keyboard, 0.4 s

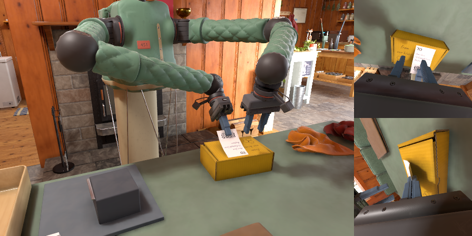R 177 346 816, 20 70 -68, -19 71 68, 0. L 245 299 740, -7 96 27, -96 0 -27, 41. Base. Camera 470, 0 33 94, 100 1 0

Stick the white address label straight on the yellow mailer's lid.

R> a2 f20 w6 L> a37 f34
